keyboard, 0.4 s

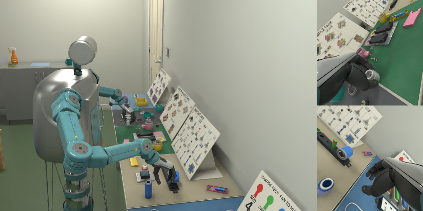R 39 787 1194, 0 100 0, 96 0 27, 28, tips 16 25 124, 24 68 125, 6 68 125. L -206 881 2113, 0 100 0, -94 0 34, 25, tips 15 -27 124, 24 -67 125, 6 -67 125. Base. Camera 920, 1 34 94, 100 -2 0

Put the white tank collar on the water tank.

L> d18 r51 s59 x15 thumb -1 3 2 index 0 -2 0 middle 0 -2 1
